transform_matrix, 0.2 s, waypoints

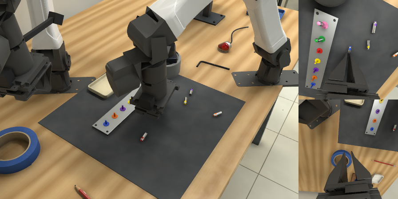R 225 -283 129, -7 5 -100, 31 95 3, 18. L 163 -17 13, -15 9 -98, 50 87 0, 7. Camera 728 -98 530, -74 6 -67, 7 100 1
right matrix: -0.947 0.313 -0.073 0.225 0.310 0.949 0.051 -0.283 0.085 0.025 -0.996 0.129; gripper: 0.018
left matrix: -0.852 0.502 -0.153 0.163 0.494 0.865 0.087 -0.017 0.176 -0.002 -0.984 0.013; gripper: 0.007

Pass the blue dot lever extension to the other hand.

right matrix: -0.957 0.287 -0.041 0.226 0.285 0.957 0.048 -0.276 0.054 0.034 -0.998 0.130
left matrix: -0.859 0.489 -0.151 0.162 0.482 0.872 0.082 -0.015 0.172 -0.002 -0.985 0.016; gripper: 0.000
